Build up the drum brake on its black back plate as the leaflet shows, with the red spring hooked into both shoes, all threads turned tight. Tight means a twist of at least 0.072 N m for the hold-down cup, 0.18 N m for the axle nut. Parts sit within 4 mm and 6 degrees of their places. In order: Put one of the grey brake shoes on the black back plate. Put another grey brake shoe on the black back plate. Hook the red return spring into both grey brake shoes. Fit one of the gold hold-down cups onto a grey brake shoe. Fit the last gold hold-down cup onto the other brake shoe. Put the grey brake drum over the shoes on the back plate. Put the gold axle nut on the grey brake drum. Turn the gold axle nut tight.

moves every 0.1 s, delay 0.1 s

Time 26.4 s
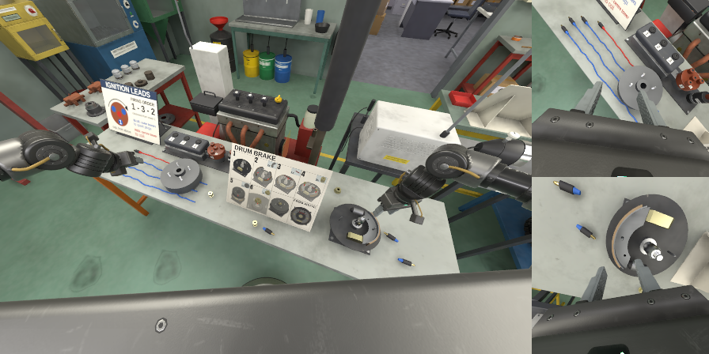C554 R613662323500600500401500485050e650573280 L370635364478577561594500534062e349561274

B500500471
R502500499 L502499500 B500500463
B500500455
R501500499 L502499501 B500500447
B500500441
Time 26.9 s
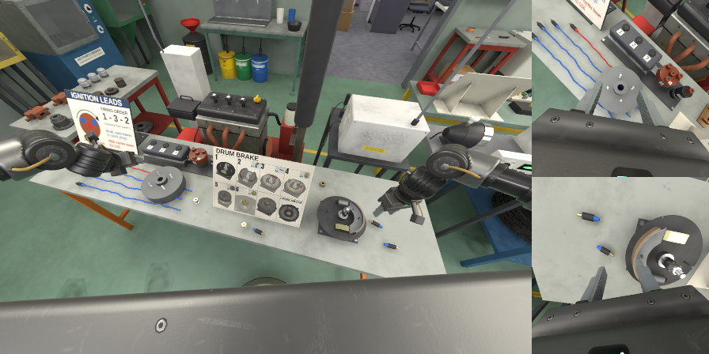C554 R614662322500600500401500485050e650573279 L371635364479577561594500534062e349561274

B500500435
B500500429
R501500499 L501500500 B500500424
B500500422
R501500499500501500500 B500500420
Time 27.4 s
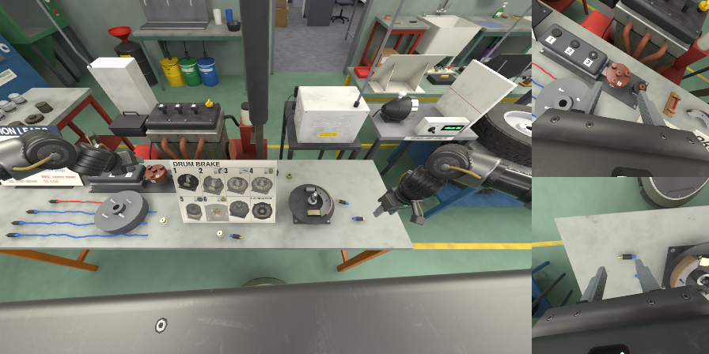C554 R614662322500600500401500485050e650573279 L371635365478577561594500534062e349561274

B500500419
B500500420
B500500421
B500500423
B500500427
